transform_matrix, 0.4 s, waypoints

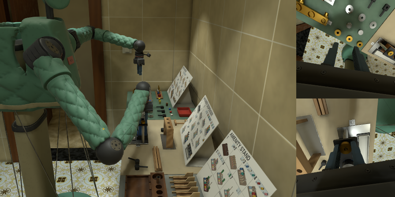R 552 -32 152, 0 0 -100, -100 -10 0, 26. L 537 508 311, 0 0 -100, 28 -96 0, 35. Base. Camera 516 -1446 835, 4 93 -35, 100 -4 1
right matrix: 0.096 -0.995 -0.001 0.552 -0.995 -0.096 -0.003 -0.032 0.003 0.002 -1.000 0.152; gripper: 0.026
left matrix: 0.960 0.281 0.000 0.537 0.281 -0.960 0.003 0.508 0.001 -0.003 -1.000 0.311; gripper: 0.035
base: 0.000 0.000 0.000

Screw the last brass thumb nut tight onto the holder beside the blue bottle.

right matrix: 0.099 -0.995 -0.002 0.552 -0.995 -0.099 -0.004 -0.032 0.003 0.003 -1.000 0.153; gripper: 0.038
left matrix: 0.961 0.277 0.001 0.537 0.277 -0.961 0.001 0.508 0.001 0.000 -1.000 0.310
